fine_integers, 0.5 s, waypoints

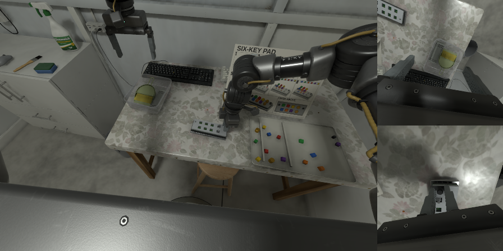R 504 -126 49, 0 0 -100, -100 -9 0, 20. L 588 235 325, 0 0 -100, 0 100 0, 110. Base. Camera 121 7 603, 56 5 -83, 10 -100 0
50440,-12626,4860,23179,-21115,3,1976,58784,23484,32519,-6,-31412,4,11000,0,0,0

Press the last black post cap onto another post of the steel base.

50405,-12832,7717,23185,-21117,13,1976,58778,23471,32512,-5,-31415,3,11000,1,0,-4
